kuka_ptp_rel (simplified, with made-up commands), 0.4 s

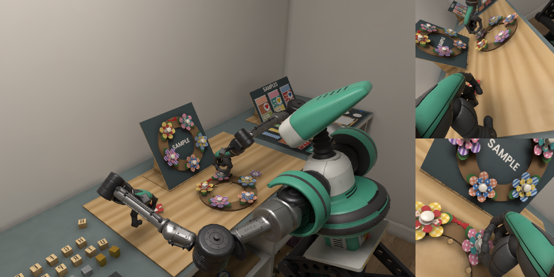R joints 121 20 -94 109 65 -90 95, 520 38 44, 0 0 -100, 100 -9 0, 0, tips 17 39 105, 20 52 107, 6 44 65, -10 42 58, -21 41 52. L joints 108 83 -72 75 124 -100 -75, 483 476 96, 0 -2 -100, -26 97 -2, 29, tips 16 -17 107, 16 -76 107, 7 -44 74, -9 -40 66, -21 -39 59. Torso joints 110. Base. Camera -261 983 829, 60 -66 -45, -75 -67 -2

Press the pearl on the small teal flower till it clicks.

R: PTP_REL {A1 -0.68, A2 -0.16, A3 -0.56, A4 0.04, A5 -0.83, A6 0.38, A7 0.45}
R: SET_thumb({thumb_x 2.8, thumb_y 17.2, thumb_z -12.0})
R: SET_index({index_x 3.0, index_y -15.2, index_z -12.2})
R: SET_middle({middle_x 0.0, middle_y 0.5, middle_z -2.4})
R: SET_ring({ring_x -0.9, ring_y 0.5, ring_z -1.3})
R: SET_little({little_x 0.0, little_y 0.9, little_z -0.9})
L: PTP_REL {A1 0.00, A2 -0.13, A3 -0.01, A4 -0.17, A5 -0.04, A6 -0.03, A7 -0.03}
L: GRIP(28.2)
